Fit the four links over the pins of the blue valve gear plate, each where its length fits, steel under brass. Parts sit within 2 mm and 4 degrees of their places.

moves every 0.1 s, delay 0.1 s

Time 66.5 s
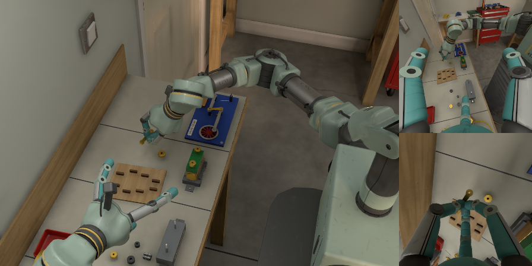C548 R468767490453586519573550453000t500490646i505503646m495503646e553729519 L470706393540534585587458476142t500582647i571459647m429459647e480740313

R548495548490533505500
R548496548490533504500
R548497548491533505500
R548499549490533503500
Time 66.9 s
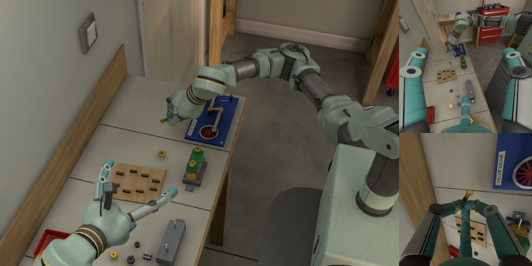C548 R483765505455585526547548426000t500490646i505503646m495503646e569729525 L470706393540534585587457476142t500582647i571459647m429459647e480739313

R548500549490532501500
R546500549487530495500
R543501547483526489500
R540503545479522484500
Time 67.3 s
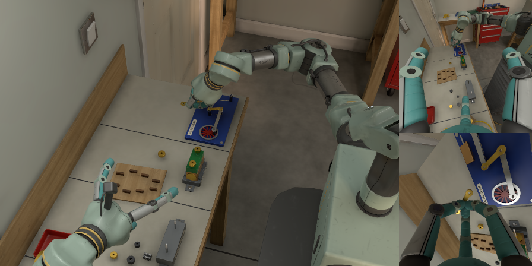C548 R500766524466589530515537408000t500490646i505503646m495503646e586727529 L471706393540534585587458476142t500582647i571459647m429459647e480739313

R538504543477519480500
R538506541477515481500
R537508539479512482500
R532512532484508487500
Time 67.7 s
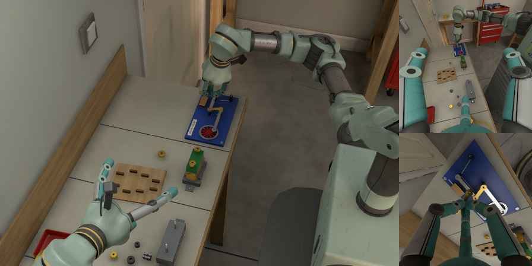C548 R511768536488598514501514401000t500490646i505503646m495503646e588724530 L470706393540534585587457476142t500582647i571459647m429459647e480739313

R524514524490504492500
R516512514495502496500
hold
hold
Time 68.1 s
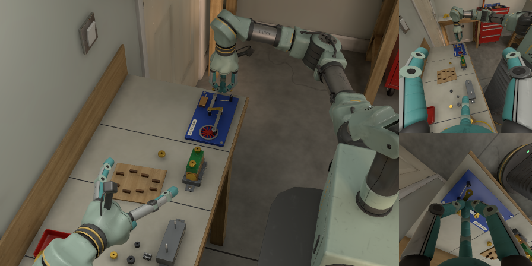C548 R520772545500600500495500400000t500490646i505503646m495503646e589724530 L470706393540534585587458476142t500582647i571459647m429459647e480739313

hold
R501499499
hold
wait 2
R500498498
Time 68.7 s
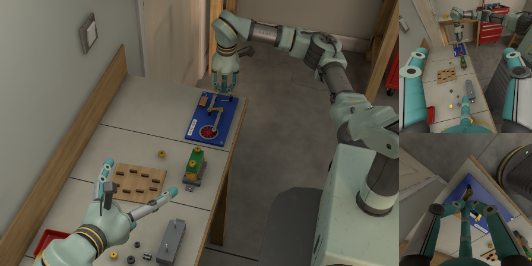C548 R521773545500600500495500400000t500490646i505503646m495503646e589724530 L470706393540534585587457476142t500582647i571459647m429459647e480739313

R499498497
hold
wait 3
R501499498
R501501498500501501500
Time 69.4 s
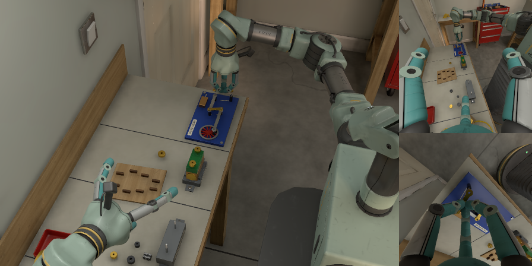C548 R520773545500600500495500400000t500490646i505503646m495503646e589724530 L470706393540534585587457476142t500582647i571459647m429459647e480739313

R501503498
R501505498
R501505499
R501506499
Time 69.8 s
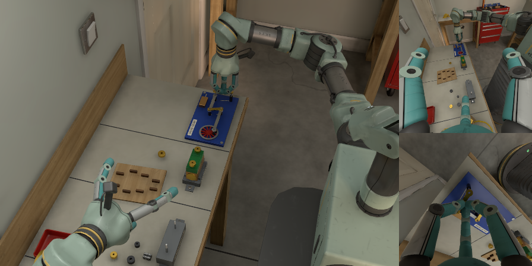C548 R520775545499600500494500400000t500490646i505503646m495503646e589725530 L470706393540534585587457476142t500582647i571459647m429459647e480739313

R501506499
R501506499
R501505499
R501505498
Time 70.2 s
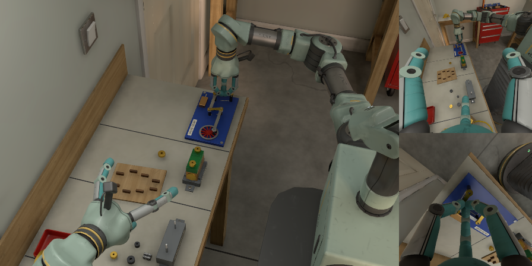C548 R520777545499600500494500400000t500490646i505503646m495503646e590726530 L470706393540534585587457476142t500582647i571459647m429459647e480739313

R501504498
hold
hold
hold
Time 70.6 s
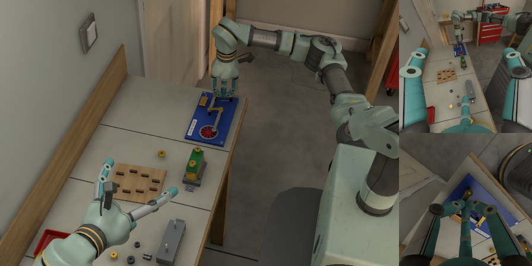C548 R521779545499600500494500400000t500490646i505503646m495503646e590726530 L470706393540534585587457476142t500582647i571459647m429459647e480739313

Rt500522486i475485478m527484477
Rt500514491i484490486m517490486
Rt500501498i500500497m500499497
Rt500493501i509505501m491505501
Rt500492501i509505502m491505501
Rt500492502
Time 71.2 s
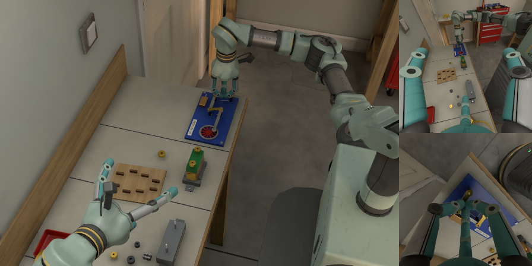C548 R521779545499600500494500400002t500489645i508504645m493504645e590726530 L470706393540534585587457476142t500582647i571459647m429459647e480739313

Rt500494501
Rt500499500
R501495499t500501500
R501486499
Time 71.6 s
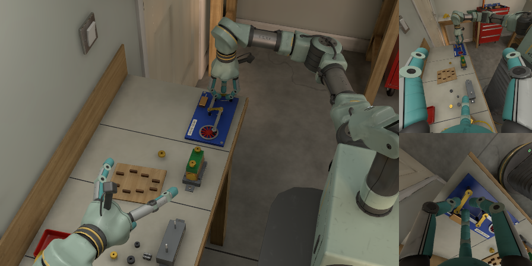C548 R520779545499600500494500400018t500481647i514508647m486508646e590726530 L470706393540534585587457476142t500582647i571459647m429459647e480739313

R501475498502500502500
R503466496507500505500t500501500
R505461493513500509500
R507461490517500512500
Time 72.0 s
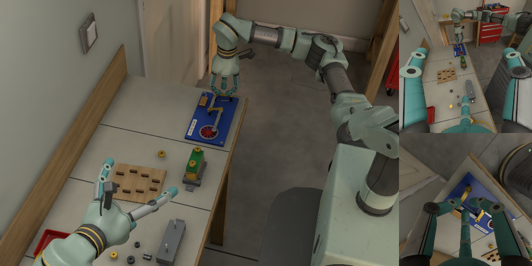C548 R521773545498600502494502400018t500483647i515508647m486508646e591724530 L470706393540534585587457476142t500582647i571459647m429459647e480739313

R509463487520500514500
R512465483521500514500
R514466479520500514500
R519465473518500512500
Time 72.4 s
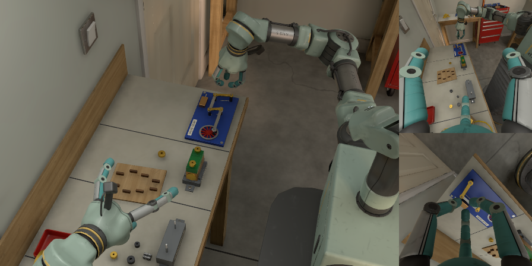C548 R523762542484596522492521403017t500483647i515508647m486508646e601721530 L471706393540534585587458476142t500582647i571459647m429459647e480739313

R521465469515500510500
R521469470510500507500
R517476476
R511486485
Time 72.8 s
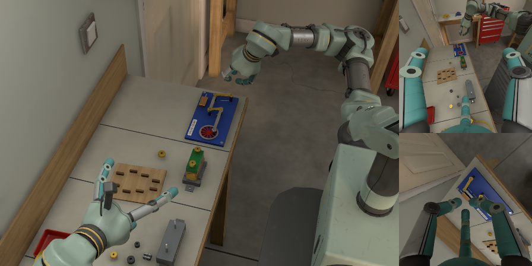C548 R528751534473588538489537408017t500483647i515508647m486508646e610717529 L470706393540534585587457476142t500582647i571459647m429459647e480739313

hold
hold
hold
R501498498
